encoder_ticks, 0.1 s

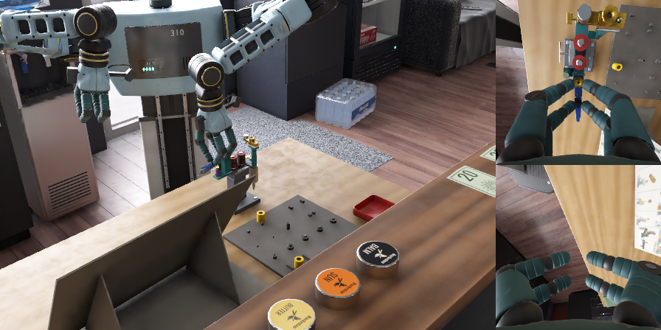R joints 117 41 -96 108 -75 104 -130, 429 -173 1120, 5 -20 -98, 96 26 0, 18, tips 19 -17 109, 19 17 109, -19 17 109, -19 -17 109. L joints 123 30 -123 118 -68 69 112, 377 104 983, -5 7 -100, 79 61 0, 8, tips 19 12 131, 19 -12 132, -19 -11 131, -19 12 131. Torso joints 713. Base. Camera 1593 22 1639, -86 11 -49, 14 99 -3
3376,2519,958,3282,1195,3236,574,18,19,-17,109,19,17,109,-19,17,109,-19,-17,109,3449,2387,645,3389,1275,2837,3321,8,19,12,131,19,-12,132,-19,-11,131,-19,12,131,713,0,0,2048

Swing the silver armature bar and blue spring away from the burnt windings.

3376,2518,958,3282,1195,3236,575,18,19,-17,109,19,17,109,-19,18,109,-19,-17,109,3428,2331,650,3326,1318,2897,3301,0,19,10,130,18,-7,129,-19,-7,129,-19,6,129,713,0,0,2048
